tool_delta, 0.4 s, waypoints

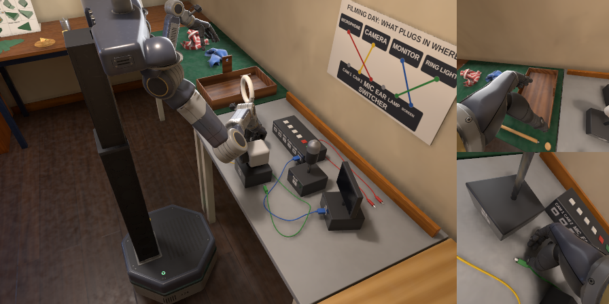R 94 983 1167, -20 98 -9, 73 20 66, 19, tips 15 30 124, 24 64 126, 6 64 125, -10 40 66, -22 39 59. L -95 650 1513, 36 91 -21, -51 0 -86, 96, tips 15 12 123, 21 -106 124, 4 -106 125, -13 -107 122, -28 -104 102. Base. Camera 1011, -1 67 75, 100 1 0

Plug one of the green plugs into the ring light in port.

R500472510500500500501t500499500i500500500m500500500r500500499l500500499 L500500500 B500500500
